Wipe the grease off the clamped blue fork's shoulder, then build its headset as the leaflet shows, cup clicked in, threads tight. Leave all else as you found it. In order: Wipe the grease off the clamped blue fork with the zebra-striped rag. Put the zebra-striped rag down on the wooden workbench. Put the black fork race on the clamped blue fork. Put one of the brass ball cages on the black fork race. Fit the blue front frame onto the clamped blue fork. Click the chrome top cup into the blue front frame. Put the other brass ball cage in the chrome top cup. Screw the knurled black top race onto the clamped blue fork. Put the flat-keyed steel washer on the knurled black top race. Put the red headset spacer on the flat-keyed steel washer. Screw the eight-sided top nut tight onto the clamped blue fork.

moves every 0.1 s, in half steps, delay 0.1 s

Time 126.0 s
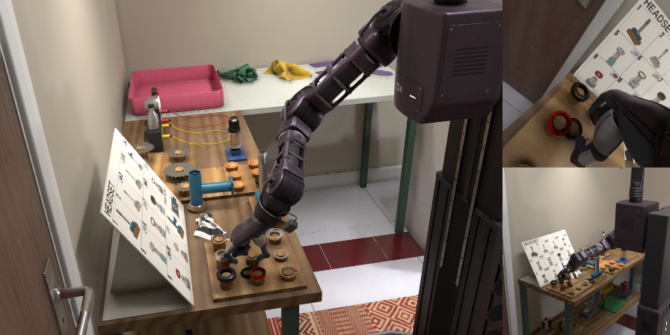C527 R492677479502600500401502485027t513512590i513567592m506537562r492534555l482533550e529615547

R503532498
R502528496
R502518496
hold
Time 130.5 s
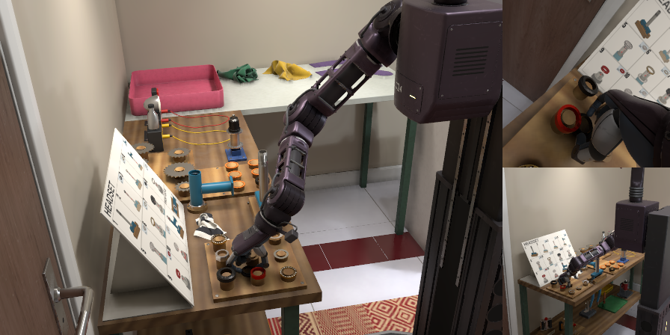C527 R493683479502600500401502485020t514516591i514560592m506538553r492536547l482535542e531617545

R499478498
R502478499
R503480500
R504484505
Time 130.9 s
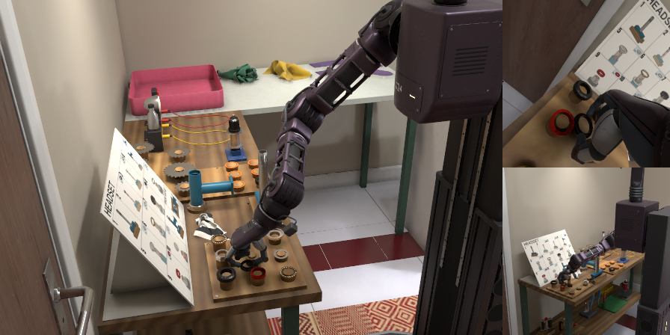C527 R492679479502600500401502485020t514516591i514560592m506538553r492536547l482535542e530616547

R504490505
hold
hold
hold
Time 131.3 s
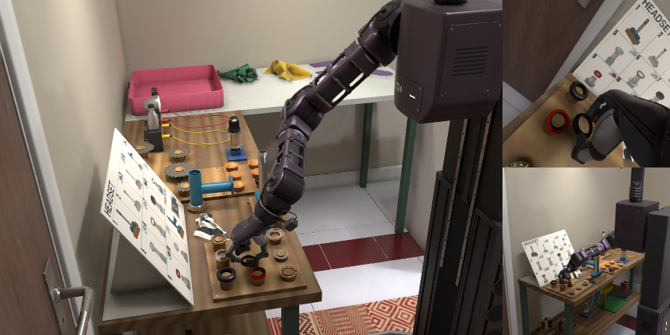C527 R493677480502600500401502486020t514516591i514560592m506538553r492536547l482535542e529615548

hold
R506502511
R510502525
R513502538
R513502538
R509508531
